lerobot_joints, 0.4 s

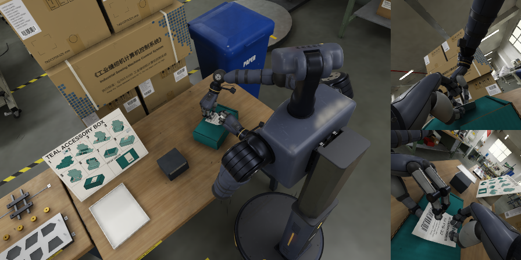R joints 58 15 -66 59 -87 68 110, 565 -5 888, 0 4 -100, -16 99 4, 13, tips 15 33 124, 24 61 125, 7 60 125, -10 40 66, -21 39 59. L joints 15 8 -73 86 -85 -78 110, 492 -31 916, 90 -1 -44, -44 -19 -88, 33, tips 14 -18 124, 24 -67 126, 7 -66 125, -10 -41 64, -22 -40 58. Torso joints 779. Base. Camera -263 525 2047, 55 -28 -79, -60 -79 -14
{"right_j1.pos": 57.7, "right_j2.pos": 14.9, "right_j3.pos": -65.9, "right_j4.pos": 58.9, "right_j5.pos": -87.3, "right_j6.pos": 68.1, "right_j7.pos": 110.4, "right_grip.pos": 13, "right_thumb_x.pos": 15.2, "right_thumb_y.pos": 33.1, "right_thumb_z.pos": 124.2, "right_index_x.pos": 24.0, "right_index_y.pos": 60.8, "right_index_z.pos": 125.3, "right_middle_x.pos": 6.6, "right_middle_y.pos": 60.4, "right_middle_z.pos": 125.0, "right_ring_x.pos": -10.1, "right_ring_y.pos": 40.3, "right_ring_z.pos": 66.0, "right_little_x.pos": -21.2, "right_little_y.pos": 39.1, "right_little_z.pos": 59.4, "left_j1.pos": 15.3, "left_j2.pos": 7.8, "left_j3.pos": -72.8, "left_j4.pos": 85.5, "left_j5.pos": -84.9, "left_j6.pos": -77.8, "left_j7.pos": 109.5, "left_grip.pos": 35, "left_thumb_x.pos": 14.3, "left_thumb_y.pos": -18.1, "left_thumb_z.pos": 123.9, "left_index_x.pos": 24.1, "left_index_y.pos": -66.8, "left_index_z.pos": 125.6, "left_middle_x.pos": 6.8, "left_middle_y.pos": -66.2, "left_middle_z.pos": 124.8, "left_ring_x.pos": -9.8, "left_ring_y.pos": -40.7, "left_ring_z.pos": 64.1, "left_little_x.pos": -21.9, "left_little_y.pos": -39.9, "left_little_z.pos": 57.8, "t1.pos": 779.3, "forward.pos": 0.0, "left.pos": 0.0, "turn_left.pos": 0.0}

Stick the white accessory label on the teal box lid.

{"right_j1.pos": 57.0, "right_j2.pos": 14.7, "right_j3.pos": -66.0, "right_j4.pos": 57.9, "right_j5.pos": -87.2, "right_j6.pos": 67.9, "right_j7.pos": 109.4, "right_grip.pos": 13, "right_thumb_x.pos": 14.1, "right_thumb_y.pos": 33.0, "right_thumb_z.pos": 124.4, "right_index_x.pos": 23.9, "right_index_y.pos": 60.7, "right_index_z.pos": 125.4, "right_middle_x.pos": 6.5, "right_middle_y.pos": 62.5, "right_middle_z.pos": 126.1, "right_ring_x.pos": -10.1, "right_ring_y.pos": 40.5, "right_ring_z.pos": 65.3, "right_little_x.pos": -20.8, "right_little_y.pos": 39.0, "right_little_z.pos": 59.4, "left_j1.pos": 14.5, "left_j2.pos": 9.5, "left_j3.pos": -71.8, "left_j4.pos": 93.9, "left_j5.pos": -83.7, "left_j6.pos": -77.6, "left_j7.pos": 102.9, "left_grip.pos": 20, "left_thumb_x.pos": 17.3, "left_thumb_y.pos": -23.5, "left_thumb_z.pos": 124.3, "left_index_x.pos": 24.0, "left_index_y.pos": -67.7, "left_index_z.pos": 125.6, "left_middle_x.pos": 6.8, "left_middle_y.pos": -66.2, "left_middle_z.pos": 124.8, "left_ring_x.pos": -9.8, "left_ring_y.pos": -40.6, "left_ring_z.pos": 65.9, "left_little_x.pos": -20.8, "left_little_y.pos": -39.8, "left_little_z.pos": 59.1, "t1.pos": 778.7, "forward.pos": 0.0, "left.pos": 0.0, "turn_left.pos": 0.0}
